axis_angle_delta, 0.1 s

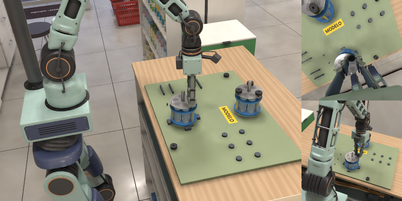R 454 -50 132, 0 0 -100, -22 -97 0, 23. Base. Camera 148 -1032 832, 13 82 -56, 98 -20 -7

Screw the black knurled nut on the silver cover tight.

position: 0.0 0.0 0.0; rotation: 0.00 0.00 -1.00 17.1; gripper: 1.5
base: 0.0 0.0 0.0
